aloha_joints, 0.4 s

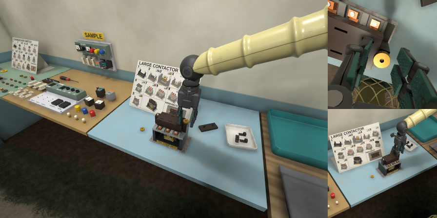R joints 133 16 56 110 -54 -62 75, 620 72 160, 0 0 -100, -4 -100 0, 42. Torso joints 567. Base. Camera 133 24 580, 76 23 -60, 29 -96 0
[2.314, 0.274, 0.980, 1.916, -0.938, -1.087, 1.305, 0.37, 0.567, 0.000, 0.000, 0.000]

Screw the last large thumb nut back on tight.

[2.328, 0.280, 1.024, 1.886, -0.912, -1.155, 1.235, 0.37, 0.568, 0.000, 0.000, 0.000]
